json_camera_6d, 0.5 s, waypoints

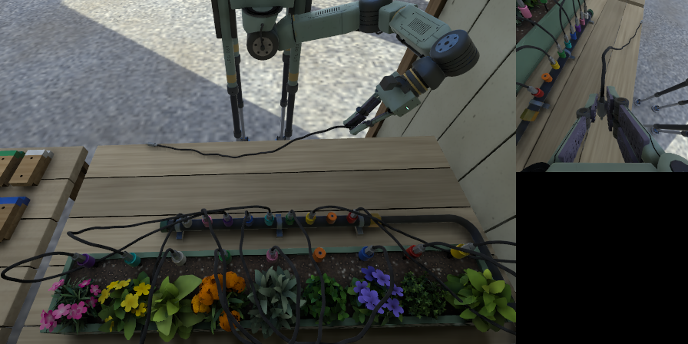R 256 -122 694, -63 51 59, -28 -85 44, 14. Base. Camera 716, -2 -55 -83
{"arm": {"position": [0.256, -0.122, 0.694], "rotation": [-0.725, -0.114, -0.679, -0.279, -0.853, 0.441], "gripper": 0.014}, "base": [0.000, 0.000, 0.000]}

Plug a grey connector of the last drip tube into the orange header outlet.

{"arm": {"position": [0.227, -0.050, 0.672], "rotation": [-0.408, -0.140, -0.902, -0.708, -0.575, 0.410], "gripper": 0.001}, "base": [0.000, 0.000, 0.000]}
